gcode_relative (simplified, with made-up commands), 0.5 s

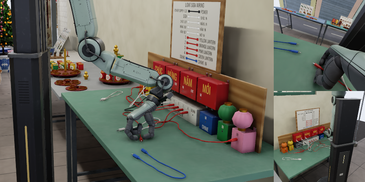R 354 -175 -2, 8 -31 -95, -97 -23 0, 8, tips 22 37 129, 23 77 130, 8 52 89, -13 49 80. Base. Camera 313 -1598 546, 1 97 -23, 100 -1 2

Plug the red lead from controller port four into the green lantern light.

G91 G1 X0.2 Y-0.1 Z-1.9 A0.0 B0.0 C0.0 S0.5
M100 (thumb) 0.2 4.5 -0.1
M100 (index) 0.9 -7.4 0.2
